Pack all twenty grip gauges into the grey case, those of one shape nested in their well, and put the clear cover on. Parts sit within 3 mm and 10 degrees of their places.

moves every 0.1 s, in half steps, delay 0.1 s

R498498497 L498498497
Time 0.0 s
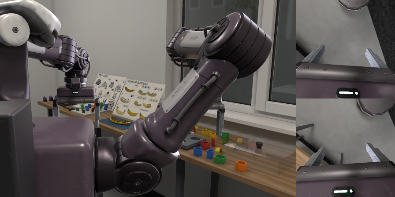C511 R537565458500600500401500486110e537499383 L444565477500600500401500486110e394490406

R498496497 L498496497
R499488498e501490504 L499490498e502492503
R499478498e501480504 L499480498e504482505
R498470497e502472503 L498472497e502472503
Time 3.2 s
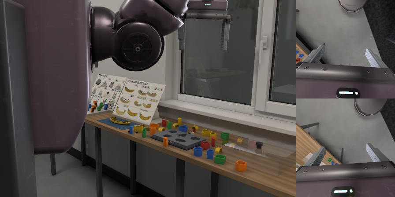C511 R537502458500600500401500486110e537436382 L444502477500600500401500486110e394428406

L498496497
hold
hold
R498496497
hold
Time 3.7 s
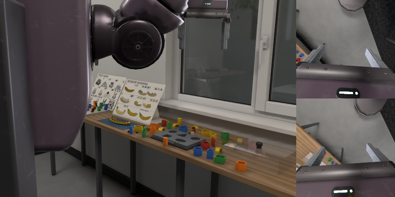C511 R537502458500600500401500486110e538435382 L444502477500600500401500486110e394427406

B501500499
B504501498
B507501496
B510501495
B514502493
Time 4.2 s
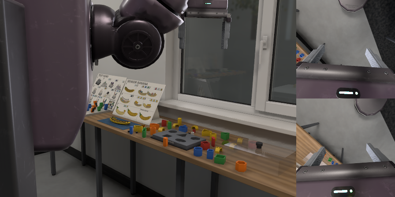C511 R538502459500600500401500486110e537435384 L444502478500600500401500486110e394427408

B517502492
B519502490
B522503488
B525503487
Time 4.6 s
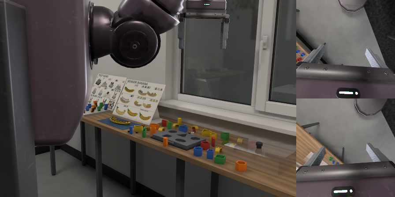C511 R538502464500600500401500489110e536435388 L445502486500600500401500489110e393427416

B527503486
B530503484
B533504483
B535504482
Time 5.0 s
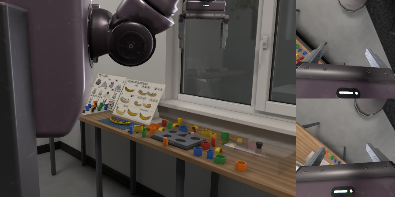C511 R539502471500600500400500493110e534435395 L447502497500600500400500493110e392427429

B537505480
B540505479
B542505478
B544504477
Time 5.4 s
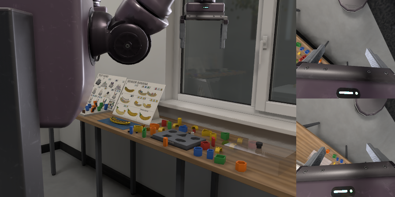C511 R541502481500600500400500499110e531435406 L451502512500600500400500499110e392427448

B546505476
B548505475
B549505474
B551506474
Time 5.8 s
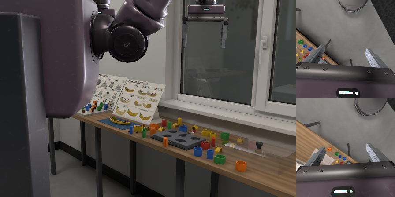C511 R545502493500600500400500507110e529435419 L457502531500600500400500507110e393427471

B552506473
B553506472
B554506471
B555506471
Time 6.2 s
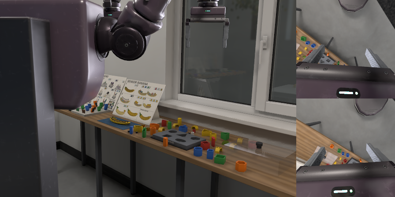C511 R549502506500600500401500515110e527435433 L465502551500600500401500515110e397427497

B556505471
B556506471
B556506471
B557506470
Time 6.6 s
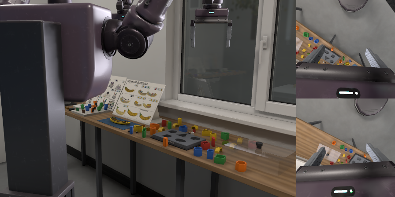C511 R556502520500600500403500524110e527435449 L476502572500600500403500524110e403427525

B557506470
B556506470
B556506471
B556506471
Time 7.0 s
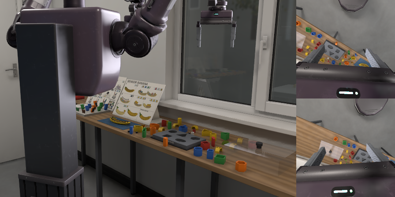C511 R563502533500600500406500533110e529435465 L489502593500600500405500533110e412427552

B555506471
B554506472
B553506472
B552505472
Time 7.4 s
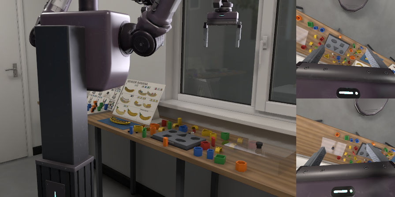C511 R572502545500600500409500541110e532435481 L504502612500600500409500541110e423427578

B551505473
B550505475
B548506475
B546505476
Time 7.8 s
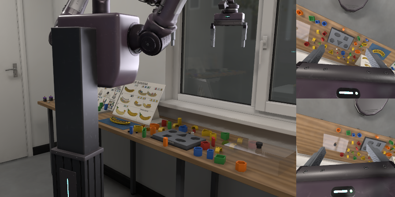C511 R581502556500600500413500548110e536435495 L519502627500600500412500548110e435427600

B544505477
B542505478
B540505479
B538504480
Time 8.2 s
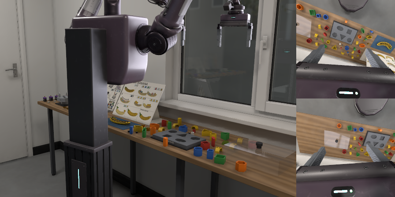C511 R590502565500600500416500555110e540435507 L532502641500600500416500555110e447427620

B536504481
B533504482
B530504484
B528503486
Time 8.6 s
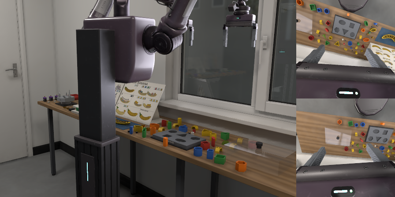C511 R597502571500600500420500560110e544435517 L545502650500600500420500560110e458427634

B525503487
B522503488
B520502490
B517502491
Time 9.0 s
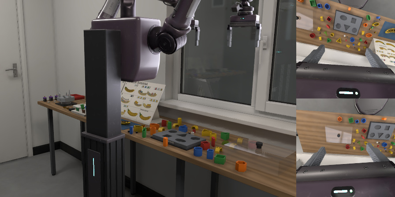C511 R603502575500600500422500563110e547435523 L553502657500600500422500563110e466427644

B514502493
B510501494
B507501496
B504501498
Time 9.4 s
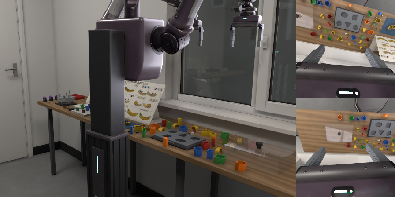C511 R606502578500600500424500565110e549435527 L558502660500600500424500565110e471427650

hold
hold
hold
hold
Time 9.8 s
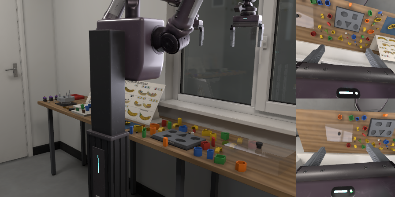C511 R606502578500600500424500565110e549435528 L559502660500600500424500565110e472427651

hold
L497500500
L498504497499498498500
L503514493496494498500
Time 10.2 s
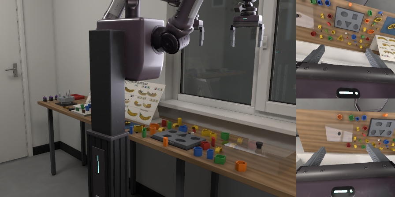C511 R606502578500600500424500565110e549435528 L559502661500600500424500565110e472427651

L507524490495488496500
L513532483493484497500
L516540478490482497500
L518548474488476494500
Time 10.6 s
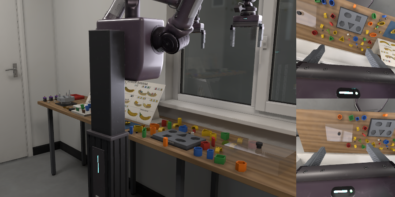C511 R606502578500600500424500565110e549435528 L561507658501600496419503558110e474429655

L519554469486472495500
L520556463484468494500e531538554
L521558460482462496500
L520558459479458498500
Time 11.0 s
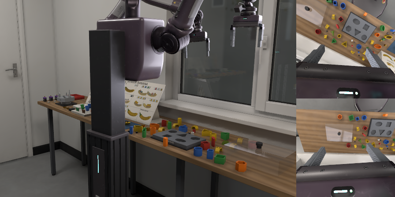C511 R606502578500600500424500565110e549435528 L567519651507599487409511539110e479435665

L519558454477454499500e530558559
L518556453477450499500e530566565
L516552454476446500500e527572562
L516546457472444503500e522578558
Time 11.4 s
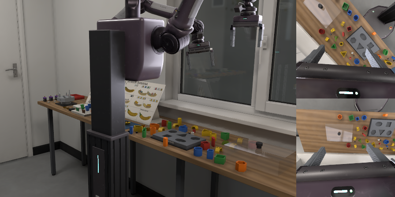C511 R606502578500600500424500565110e549435528 L572532642514596474401515503110e486447678

L511544460472442505500e519586553
L510540466473438507500e515590548
L508536474473438510500e512592543
L507532483472438513500e506596540
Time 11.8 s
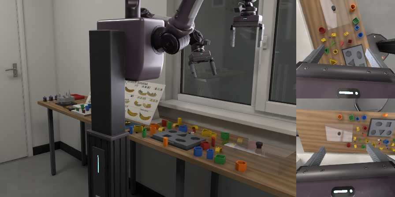C511 R606502578500600500424500565110e549436528 L576543633525590464410507456110e489465690

L505532489472436513500e500598534
L503532498473438514500e495598528
L499530506474440516500e492594520
L495532511477442516500e489590513
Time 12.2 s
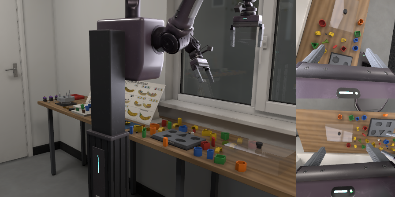C511 R606502578500600500424500565110e549435527 L577550631535585460442486420110e489486698

L494532516479444515500e484584509
L492532520479448515500e484578504
L490532524482450516500e481572501
L488532524486456515500e482564498
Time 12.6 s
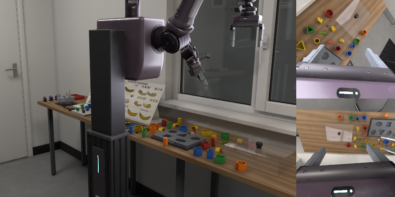C511 R606502578500600500424500565110e549435527 L577557634541582462483466408110e485505700

L486528522487462512500e483552497
L486526522488466511500e483544497
L487522519491472509500e486538495
L489518515493478507500e488532494
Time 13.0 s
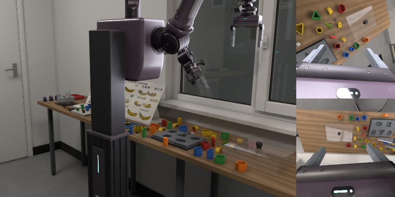C511 R606502578500600500424500565110e549436528 L575564640544583466515456412110e481518700

L490514510496484505500e494520495
L492508506498490504500e498510497
hold
hold
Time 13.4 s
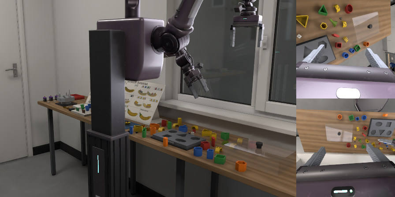C511 R606502578500600500424500565110e549435528 L573568642545584469529453416110e479523699

L497498500
hold
L496498501
L494498499
L494498499
hold
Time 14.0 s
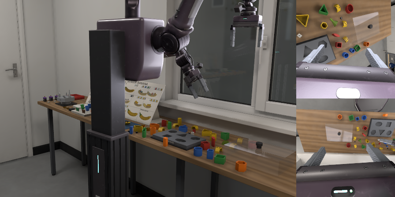C511 R606502578500600500424500565110e549435528 L573567642544584469529453416110e479523699

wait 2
L497496500499498498500
L501492494496494498500
L508488487492488496500e501516492
L518482480487482492500e499528486
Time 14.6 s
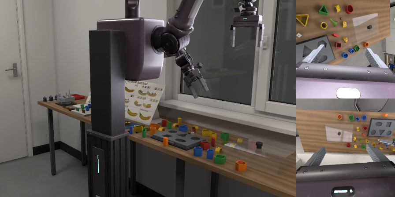C511 R606502578500600500424500565110e549435528 L573567642546583469531452418110e478523699

L522472476483476490500e497534482
L527464476476466490500e496540478
L530456481469458488500e491548474
L532450489462450488500e488556467
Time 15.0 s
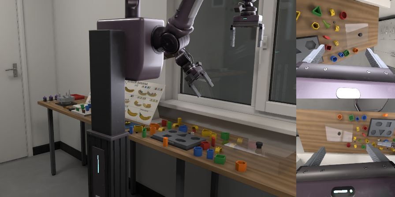C511 R606502578500600500424500565110e549435528 L578561637557576468542440432110e478530696

L531444502456442490500e485562459
L527442520450436492500e480564452
L519444540443428492500e474566447
L507454564438420496500e471566442
